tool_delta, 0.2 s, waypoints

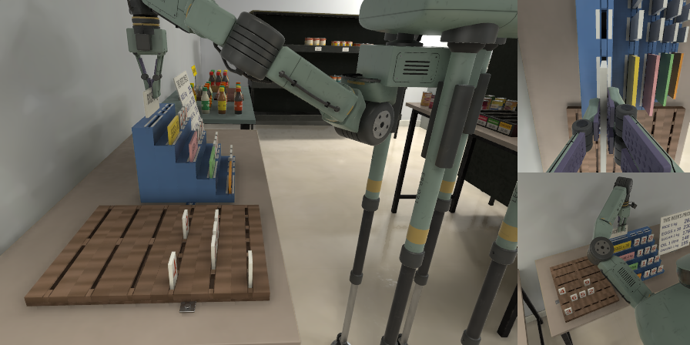R -272 137 863, 0 100 -1, 100 0 6, 5. Base. Camera 400, 1 38 92, 100 -3 0

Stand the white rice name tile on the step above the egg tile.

R503500515500501500495 B500500500
